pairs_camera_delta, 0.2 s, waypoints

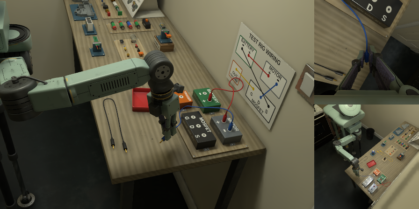R 33 85 1040, 12 77 63, 72 37 -59, 10. Base. Camera 811, 9 -76 -64

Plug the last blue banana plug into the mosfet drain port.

position x=+17 y=-22 z=-4 rotation rx=+5.8 ry=+11.4 rz=-7.4 grip=-10
